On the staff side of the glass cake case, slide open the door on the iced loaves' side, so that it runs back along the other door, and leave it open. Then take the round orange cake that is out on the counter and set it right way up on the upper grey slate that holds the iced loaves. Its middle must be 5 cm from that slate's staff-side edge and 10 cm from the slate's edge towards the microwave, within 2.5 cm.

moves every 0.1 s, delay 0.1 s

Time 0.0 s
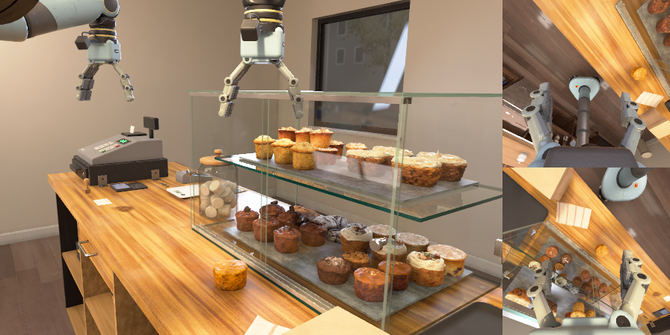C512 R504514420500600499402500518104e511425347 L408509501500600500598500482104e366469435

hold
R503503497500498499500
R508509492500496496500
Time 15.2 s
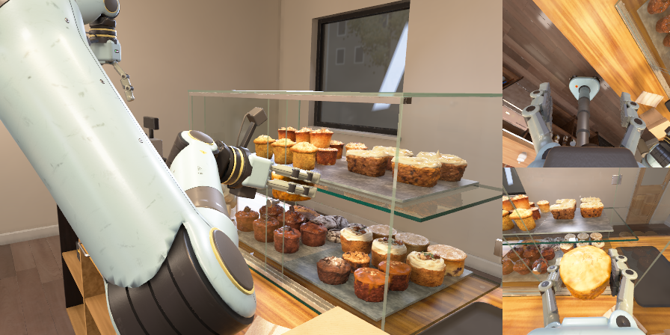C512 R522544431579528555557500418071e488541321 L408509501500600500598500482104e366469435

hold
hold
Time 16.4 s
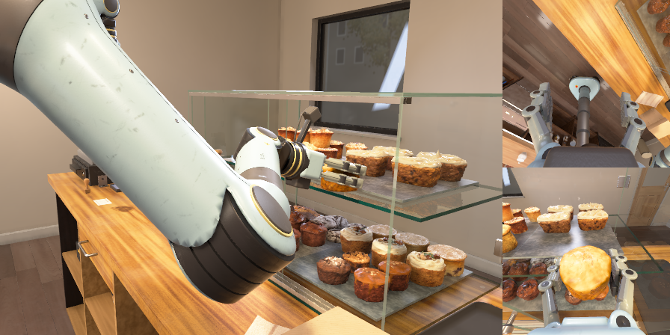C512 R550544449579528555557500418071e497536338 L408509501500600500598500482104e366469435

R536499524
R535499523
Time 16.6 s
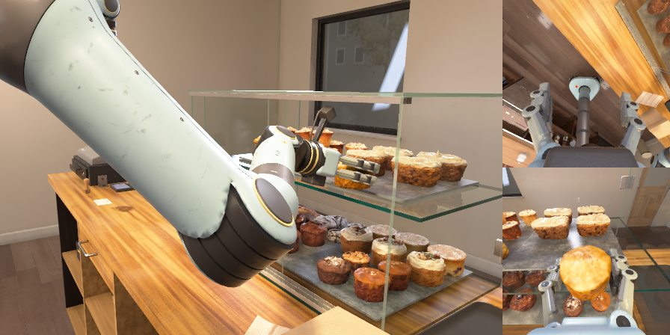C512 R560544456579528555557500418071e498535347 L408509501500600500598500482104e366469435

R531500521
R526500518
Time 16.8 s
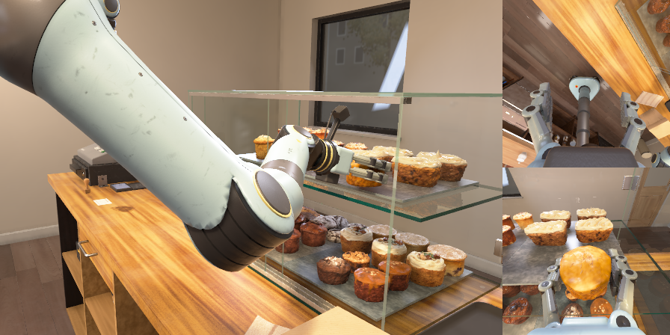C512 R567544461579528555557500418071e498535354 L408509501500600500598500482104e366469435

R519502513
R514504510
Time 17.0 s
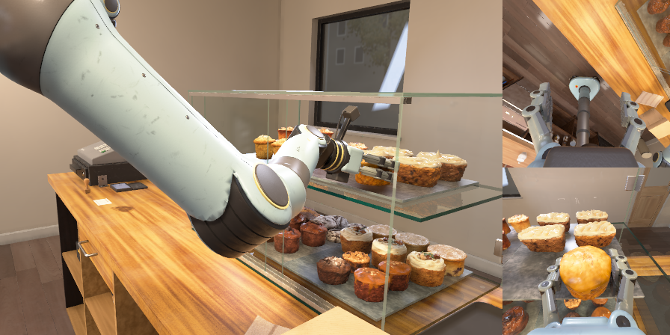C512 R570544463579528555557500418071e498534356 L408509501500600500598500482104e366469435

R508506506
R504507503
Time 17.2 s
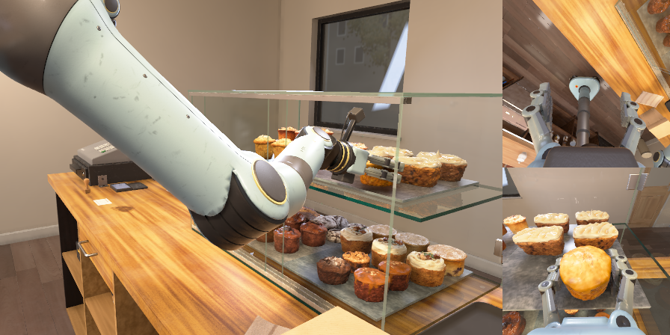C512 R573546466579528555557500418071e497533361 L408509501500600500598500482104e366469435

hold
hold
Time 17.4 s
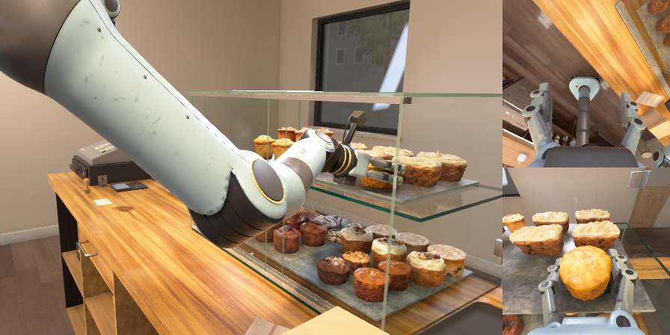C512 R574547466579528555557500418071e497533361 L408509501500600500598500482104e366469435

hold
hold
hold
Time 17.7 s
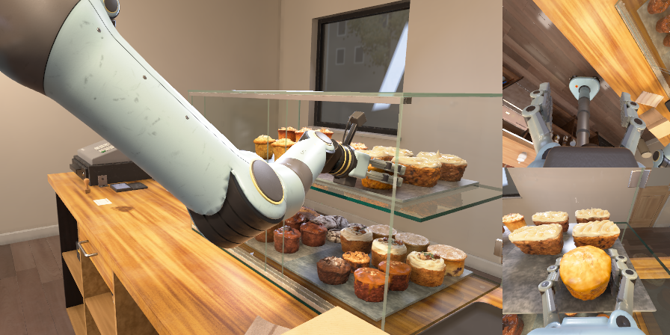C512 R573547466579528555557500418071e497534361 L408509501500600500598500482104e366469435

R499499499
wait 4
R500501499500501500533
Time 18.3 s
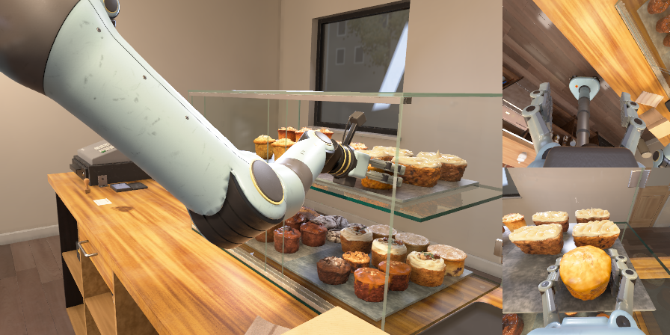C512 R573547466579528555557500418071e497534361 L408509501500600500598500482104e366469435

R500500499
hold
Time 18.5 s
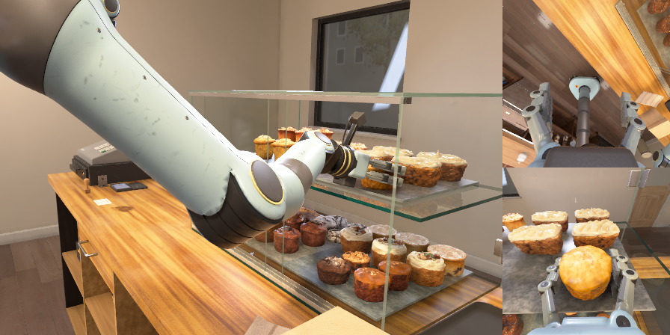C512 R574548466579528554557500418081e496534362 L408509501500600500598500482104e366469435

R499498500
R498499499
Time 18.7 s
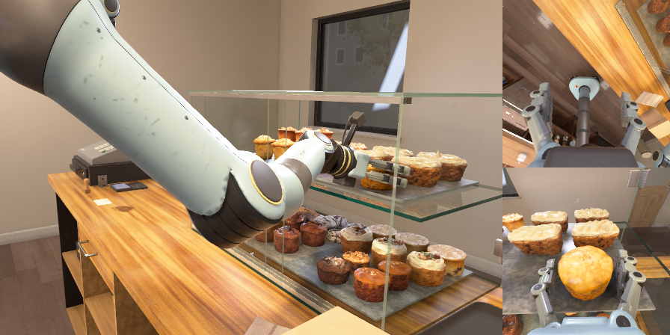C512 R574547466579528554557500418104e496534362 L408509501500600500598500482104e366469435

R490497494
R480495487
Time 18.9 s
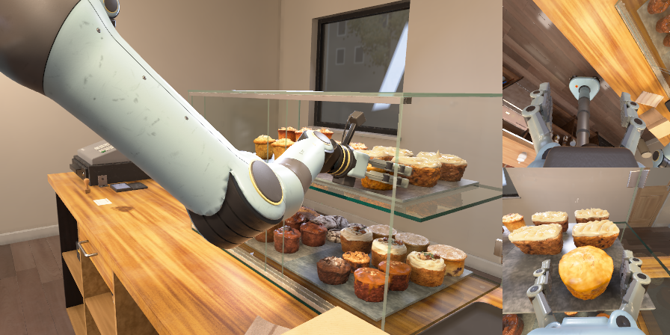C512 R572547465579528554557500418104e496534360 L408509501500600500598500482104e366469435

R469494479 L499499499
R461495473
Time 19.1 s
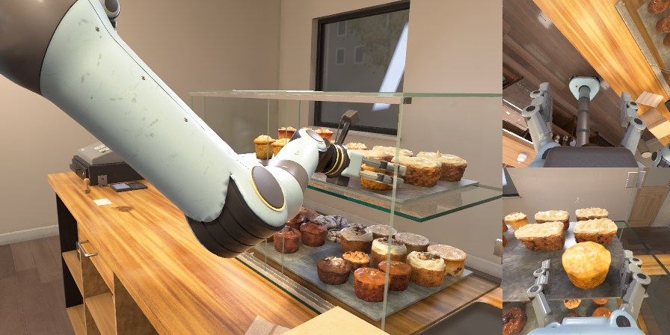C512 R566546461579528554557500418104e497535354 L408509501500600500598500482104e366469435

R455498470
R453499469
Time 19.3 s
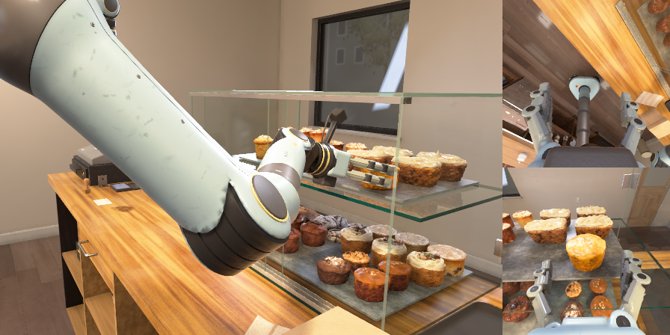C512 R560545456579528554557500418104e497536350 L408509501500600500598500482104e366469435

R452500468
R452500468
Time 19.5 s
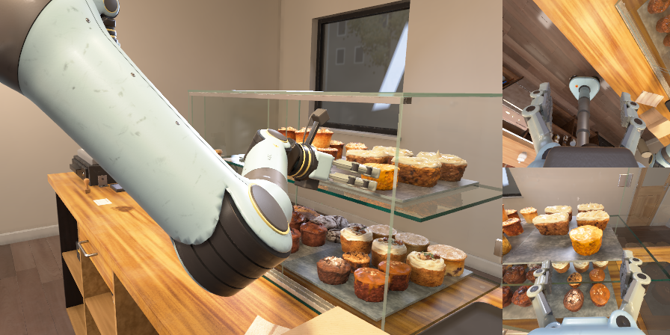C512 R550545449579528554557500418104e497537342 L408509501500600500598500482104e366469435

R452500468
R452500468
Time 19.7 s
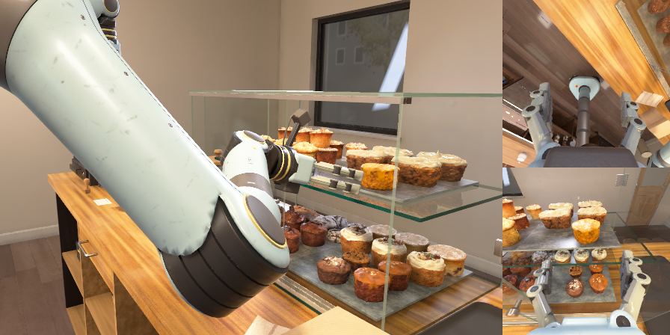C512 R538545441579528554557500418104e494538331 L408509501500600500598500482104e366469435

R455500470
R460500473
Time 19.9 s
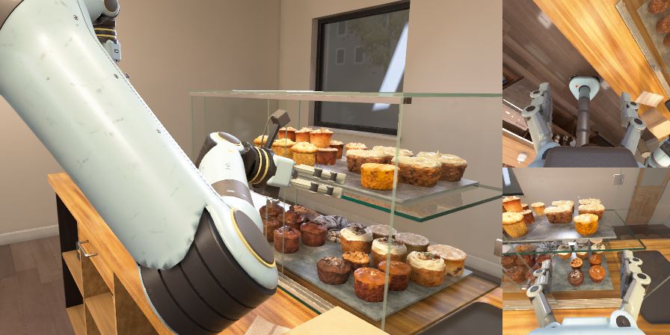C512 R528545434579528554557500418104e490540325 L408509501500600500598500482104e366469435

R469500479
R478500486
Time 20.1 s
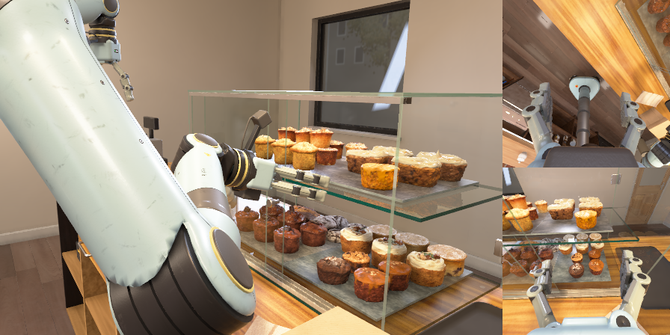C512 R521545430579528554557500418104e486542321 L408509501500600500598500482104e366469435

R489500493
R496500497
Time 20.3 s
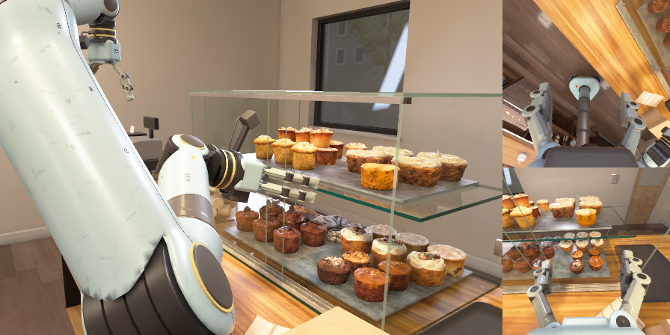C512 R519545428579528554556500417104e483544319 L408509501500600500598500482104e366469435

R500500499500499500500
R500500500
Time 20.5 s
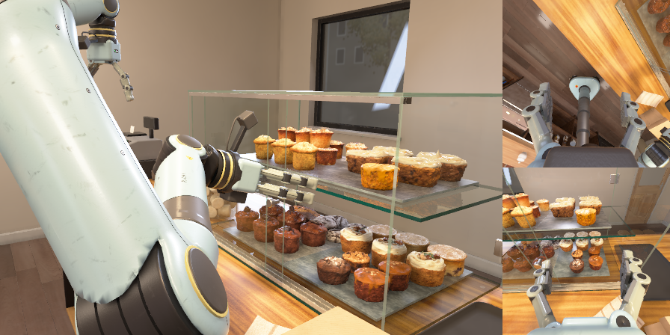C512 R519545428579528555557500418104e483543319 L408509501500600500598500482104e366469435

hold
hold
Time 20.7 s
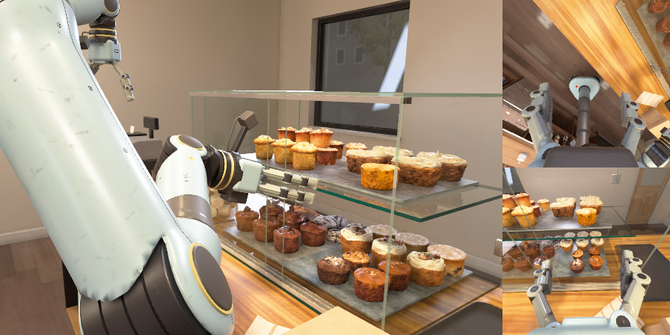C512 R519545428579528555557500418104e484543319 L408509501500600500598500482104e366469435

hold
hold
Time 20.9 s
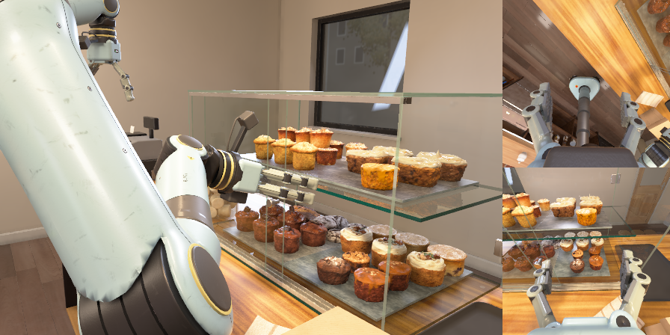C512 R519545428579528555557500418104e484543319 L408509501500600500598500482104e366469435

hold
hold
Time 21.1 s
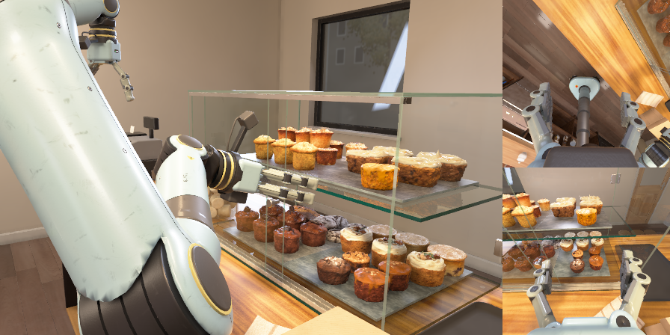C512 R519545428579528555557500418104e484543319 L408509501500600500598500482104e366469435

hold
hold
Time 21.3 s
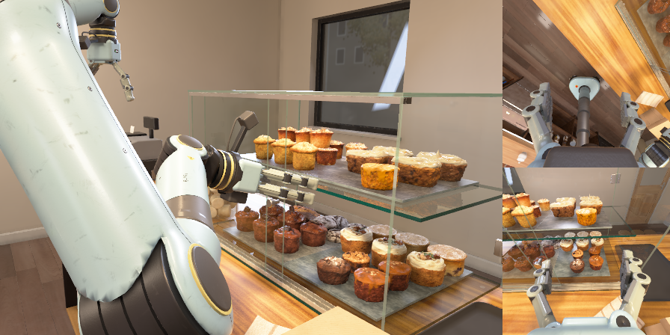C512 R519545428579528555557500418104e484543319 L408509501500600500598500482104e366469435

done
